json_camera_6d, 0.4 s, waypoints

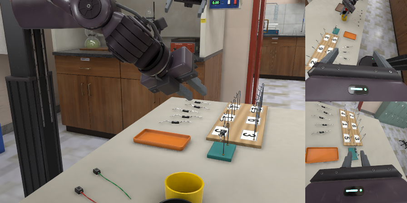R 94 -21 610, 65 42 63, 76 -28 -59, 26. L 110 -327 982, -31 81 -49, -95 -22 23, 110. Camera 319, -1 -96 -28
{"right": {"position": [0.094, -0.021, 0.610], "rotation": [0.071, -0.862, 0.502, 0.757, -0.281, -0.590], "gripper": 0.026}, "left": {"position": [0.110, -0.327, 0.982], "rotation": [-0.075, -0.539, -0.839, -0.947, -0.224, 0.228], "gripper": 0.110}}

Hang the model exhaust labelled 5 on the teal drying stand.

{"done": true}
